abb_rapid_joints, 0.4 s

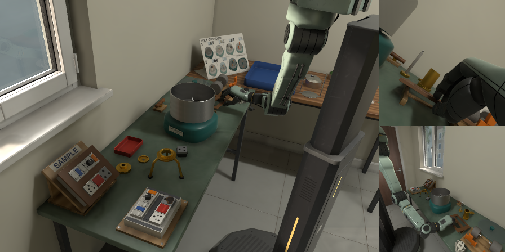R joints 54 24 49 88 -65 -104, 620 -343 877, 68 16 -71, 70 16 70, 6, tips 19 39 149, 30 63 148, 7 64 148, -14 51 67. Torso joints 732. Base. Camera -336 999 1700, 57 -63 -53, -72 -70 5
MoveAbsJ [54.1,23.9,49.2,88.1,-65.4,-104.5], vmax, fine, tool0;
g_MoveTo 5.5;
Set_thumb [19.5,39.1,149.4];
Set_index [30.4,63.2,148.5];
Set_middle [7.5,64.4,148.0];
Set_ring [-13.6,51.4,66.9];
Set_torso [731.7];
Set_base [0.0,0.0,0.0];

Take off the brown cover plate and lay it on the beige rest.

MoveAbsJ [53.9,24.4,48.3,87.0,-64.9,-104.4], vmax, fine, tool0;
g_MoveTo 7.7;
Set_thumb [19.6,38.1,149.5];
Set_index [30.5,64.7,148.4];
Set_middle [7.5,65.5,148.1];
Set_ring [-13.5,51.4,66.8];
